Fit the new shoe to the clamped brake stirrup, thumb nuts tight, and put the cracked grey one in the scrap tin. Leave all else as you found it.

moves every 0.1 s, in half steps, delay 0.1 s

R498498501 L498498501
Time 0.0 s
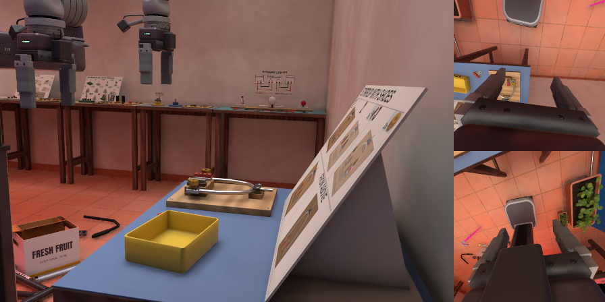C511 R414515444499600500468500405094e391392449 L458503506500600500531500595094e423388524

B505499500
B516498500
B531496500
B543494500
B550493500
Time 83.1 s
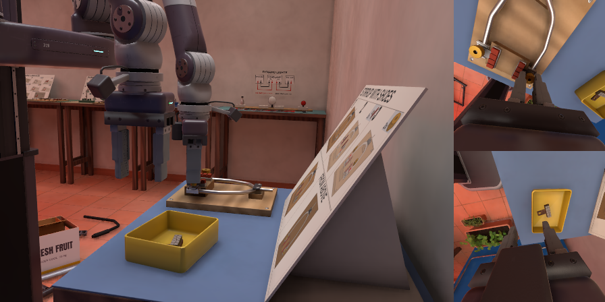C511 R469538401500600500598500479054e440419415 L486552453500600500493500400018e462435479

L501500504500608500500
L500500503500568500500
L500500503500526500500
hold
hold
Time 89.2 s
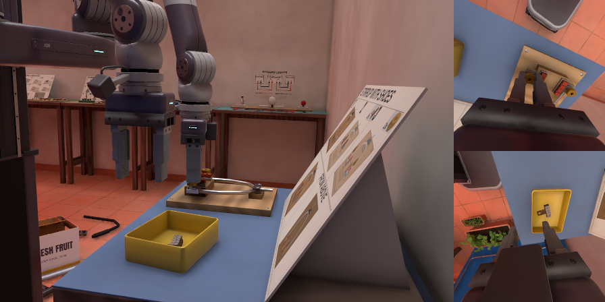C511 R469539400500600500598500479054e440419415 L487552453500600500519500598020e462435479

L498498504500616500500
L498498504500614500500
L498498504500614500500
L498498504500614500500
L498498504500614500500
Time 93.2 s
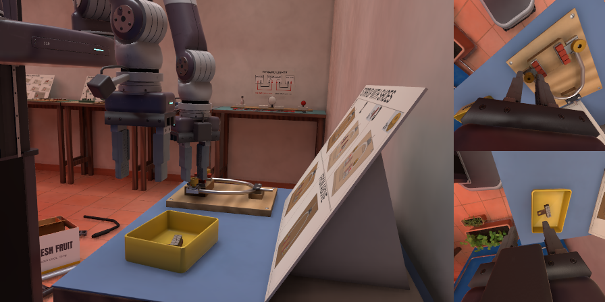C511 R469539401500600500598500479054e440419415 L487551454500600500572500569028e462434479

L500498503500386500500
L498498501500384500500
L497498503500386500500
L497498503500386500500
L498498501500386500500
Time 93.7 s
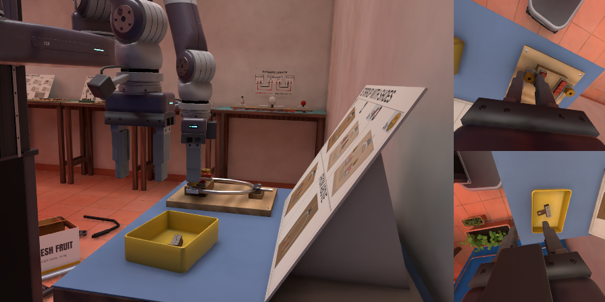C511 R469539401500600500598500479054e440419415 L487551454500600500477500597028e462434479

L498498501500386500500
L500498503500386500500
L498498504502384499500
L498498501502386499500
L498500501499386498500
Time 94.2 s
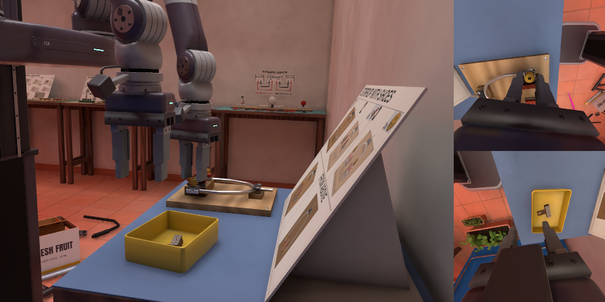C511 R469539401500600500598500479054e440419415 L487551454500600500404500529028e462434479

L498502501499386498500
L498502504500394500500
L498500501500432500500
L498498501500474500500
hold
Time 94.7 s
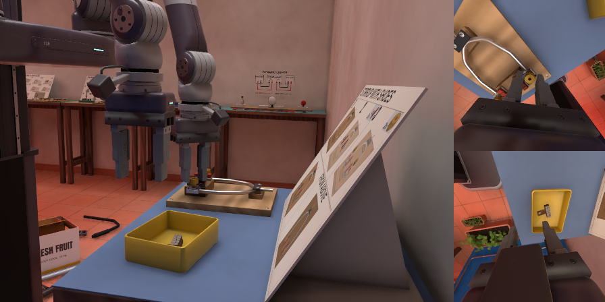C511 R469538401500600500598500479054e440419415 L487552454500600500414500450028e462435479

hold
L500498503500500500472
hold
hold
hold
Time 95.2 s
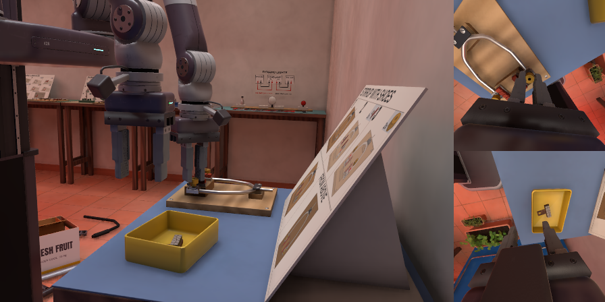C511 R469538400500600500598500479054e440419415 L487552454500600500414500449018e462435479

L500498503499526498500
L500498503499570498500
L500498503500602500500
L500498503500612500500
L500498503500614500500
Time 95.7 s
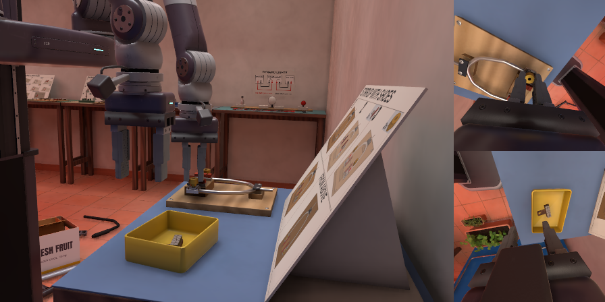C511 R469539400500600500598500479054e440419415 L487552454500600500401500510018e462435479

L500498503500614500500
L500498503500614500500
L498498501500616500500
L497498503500616500500
L498498504498614501500
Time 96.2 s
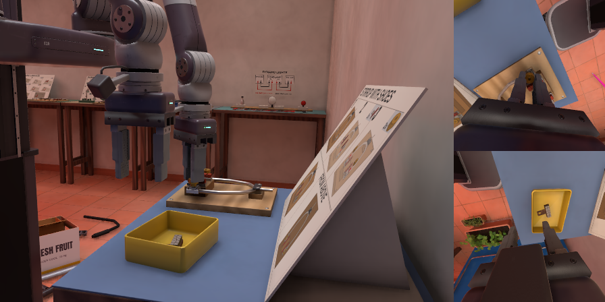C511 R469539401500600500598500479054e440419415 L487552453500600500459500591018e462435479

L498498504498614501500
L498500504500614500500
L498500504500616500500
L498500504500614500500
L498500504500614500500
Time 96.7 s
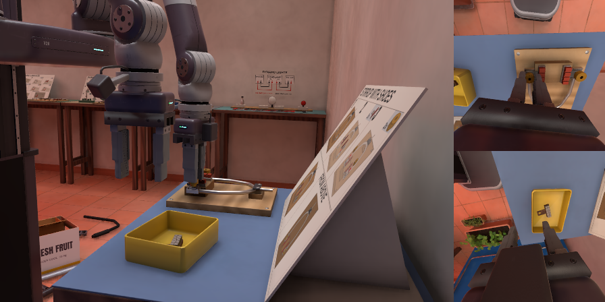C511 R469538400500600500598500479054e440419415 L487552453500600500558500582018e462435479

L498500504500614500500
L498500504500614500500
L498500504500614500500
L498500504500614500500
L498500504500616500500
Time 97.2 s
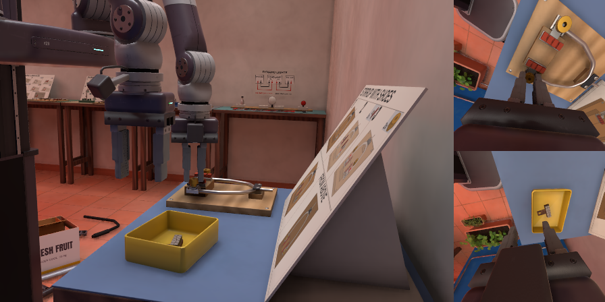C511 R469539400500600500598500479054e440419415 L487552453500600500600500491018e462435479

L498500504500614500500
L498500504500614500500
L498500504500614500500
L498500504500614500500
L498500504500614500500
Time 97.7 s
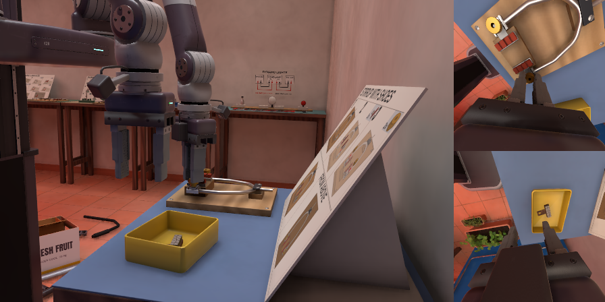C511 R469539401500600500598500479054e440419415 L487552453500600500543500410018e462435479

L500500503500616500500
L500500503500614500500
L500500503500614500500
L500500503500590500500
L500500503500546500500
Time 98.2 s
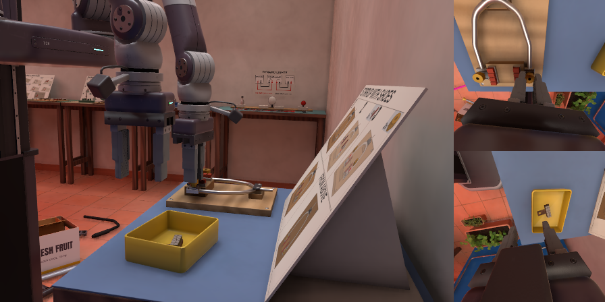C511 R469538401500600500598500479054e440419415 L487552453500600500449500414018e462435479

hold
hold
L500500503500500500510
hold
hold
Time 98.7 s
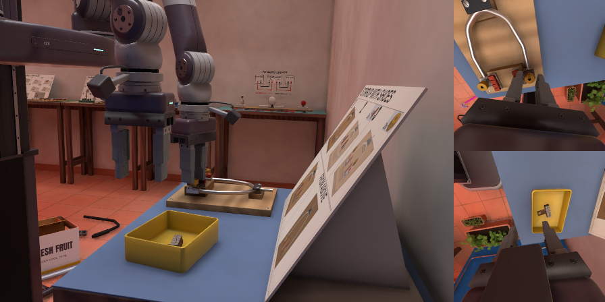C511 R469539401500600500598500479054e440420415 L487552454500600500444500417028e462435479

hold
L497496503500492500500
L497496503500454500500
L498496501500412500500
L500496503500390500500
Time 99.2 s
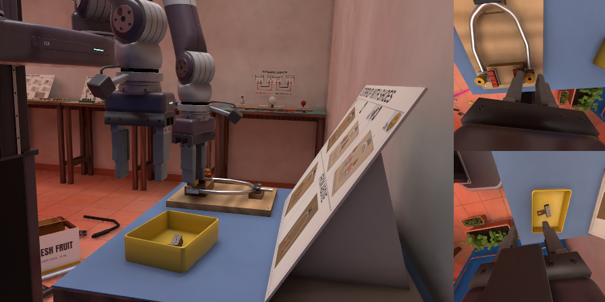C511 R469538401500600500598500479054e440419415 L487552454500600500473500404028e462435479

L500494503500386500500
L498496501500386500500
L498498501500384500500
L498498501502386499500
L498498501502386499500
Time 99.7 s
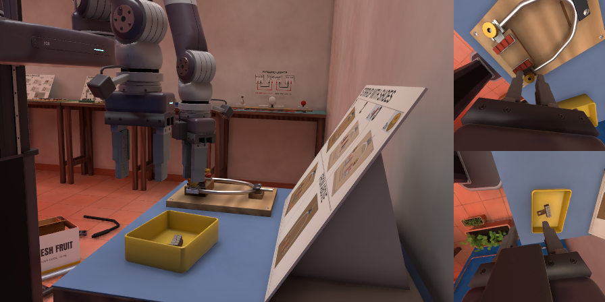C511 R469538401500600500598500479054e440419415 L487552454500600500570500428028e462435479

L498498501500386500500
L498498504500386500500
L500498503500386500500
L498498501500386500500
L498498501500386500500
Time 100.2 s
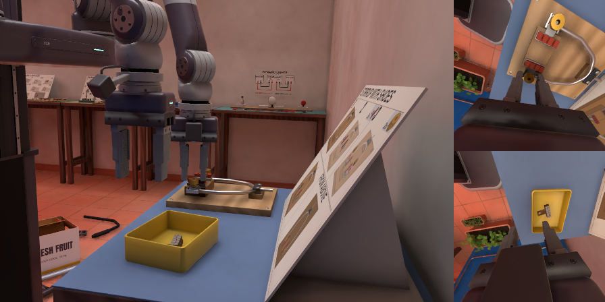C511 R469538401500600500598500479054e440419415 L487552454500600500597500523028e462435479

L497498503500386500500
L498498501500386500500
L498498501500386500500
L500498503500386500500
L498498504500386500500
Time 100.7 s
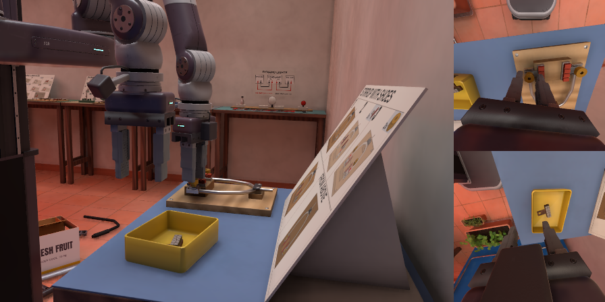C511 R469538401500600500598500479054e440419415 L487551454500600500529500596028e462434479

L498498501500386500500
L498498501500386500500
L498498501500386500500
L498498504502386499500
L498498501502386499500
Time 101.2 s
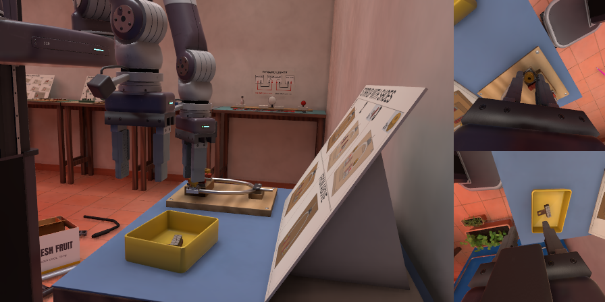C511 R469538401500600500598500479054e440419415 L487551454500600500432500573028e462434479

L498498501500384500500
L498498501499386498500
L498500504499386498500
L497502503500386500500
L498502501500394500500
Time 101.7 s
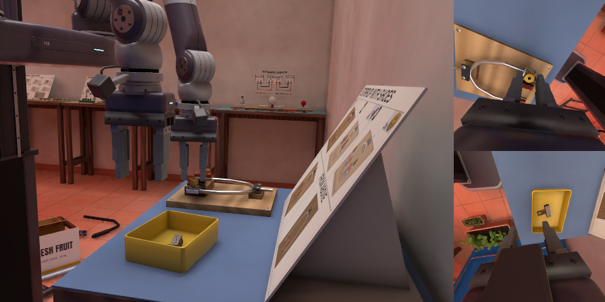C511 R469538401500600500598500479054e440419415 L487552454500600500402500478028e462435479

L500500500500432500500
L500498503500474500500
hold
hold
L498498501500500500472
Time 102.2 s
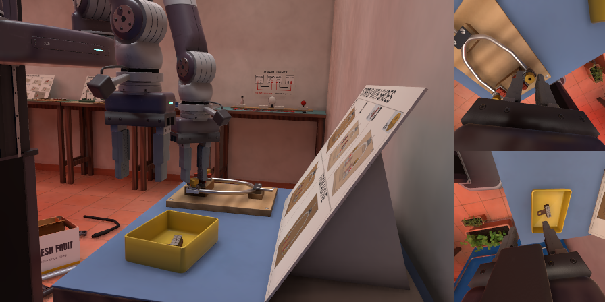C511 R469539401500600500598500479054e440419415 L487552454500600500414500450028e462435479

hold
hold
hold
L500498503499508498500
L500498503499548498500
L500498503500588500500
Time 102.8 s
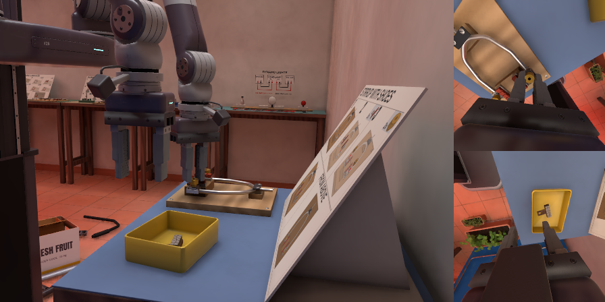C511 R469539401500600500598500479054e440419415 L487552454500600499411500455019e462435479

L500498503500610500500
L500498503500614500500
L498498501500614500500
L498498501500614500500
L498498501500614500500
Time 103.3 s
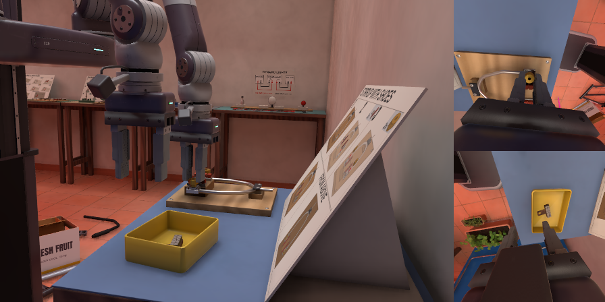C511 R469539401500600500598500479054e440419415 L487552454500600500413500550019e462435479

L498498501498614501500
L497498503498614501500
L497498503500614500500
L497498503500616500500
L497498503500616500500
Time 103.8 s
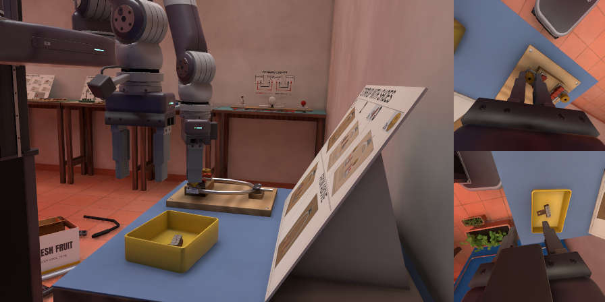C511 R469539401500600500598500479054e440419415 L487552453500600500499500600019e462435479

L497498503500614500500
L498498504500614500500
L498498504500614500500
L498498504500614500500
L498498504500614500500
